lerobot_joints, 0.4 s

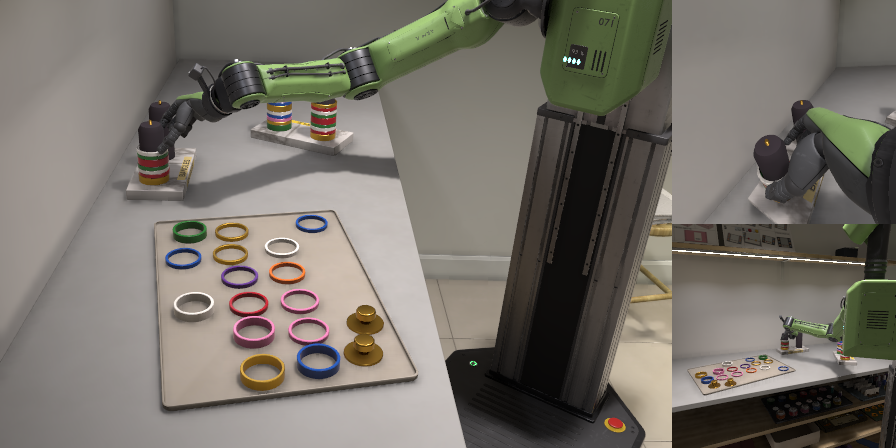R joints 16 54 78 -83 131, 481 -683 907, 55 -40 -73, -59 -80 0, 45, tips 15 6 125, 15 87 126, 6 44 74, -10 40 65. Torso joints 657. Base. Camera 1401 349 1450, -74 -49 -47, -57 82 5
{"j1.pos": 15.6, "j2.pos": 54.0, "j3.pos": 78.4, "j4.pos": -83.0, "j5.pos": 131.2, "grip.pos": 47, "thumb_x.pos": 14.8, "thumb_y.pos": 5.7, "thumb_z.pos": 124.9, "index_x.pos": 15.0, "index_y.pos": 87.3, "index_z.pos": 125.7, "middle_x.pos": 6.3, "middle_y.pos": 43.7, "middle_z.pos": 73.7, "ring_x.pos": -10.0, "ring_y.pos": 40.3, "ring_z.pos": 65.5, "t1.pos": 657.3, "forward.pos": 0.0, "left.pos": 0.0, "turn_left.pos": 0.0}

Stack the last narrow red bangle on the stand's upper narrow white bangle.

{"j1.pos": 15.4, "j2.pos": 54.7, "j3.pos": 89.3, "j4.pos": -99.6, "j5.pos": 130.3, "grip.pos": 46, "thumb_x.pos": 14.8, "thumb_y.pos": 5.8, "thumb_z.pos": 124.9, "index_x.pos": 15.0, "index_y.pos": 86.3, "index_z.pos": 125.7, "middle_x.pos": 6.3, "middle_y.pos": 43.7, "middle_z.pos": 72.7, "ring_x.pos": -10.0, "ring_y.pos": 40.3, "ring_z.pos": 64.5, "t1.pos": 657.3, "forward.pos": 0.0, "left.pos": 0.0, "turn_left.pos": 0.0}
